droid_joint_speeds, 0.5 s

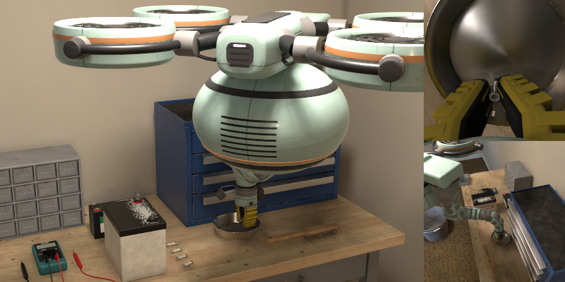R joints -24 -1 -24 25 -49 -31 -119, 428 182 949, 0 -1 -100, 70 71 -1, 5. Torso joints 852. Camera -1219 -326 1754, 89 34 -30, 35 -93 0

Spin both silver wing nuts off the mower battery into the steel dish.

[0.13, 0.00, 0.04, -0.06, 0.10, 0.05, 0.03, 0.81, 0.000]
